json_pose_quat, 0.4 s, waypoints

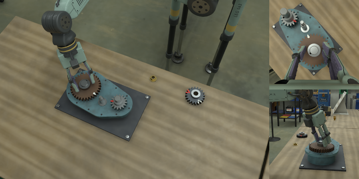R 691 -307 105, 28 29 -91, 72 -69 0, 52. Camera 1023 90 939, -40 -22 -89, -39 92 -6
{"arm": {"position": [0.691, -0.307, 0.105], "rotation": [0.081, -0.900, -0.384, -0.190], "gripper": 0.052}}

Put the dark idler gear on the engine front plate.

{"arm": {"position": [0.688, -0.302, 0.136], "rotation": [0.082, -0.899, -0.386, -0.190], "gripper": 0.056}}
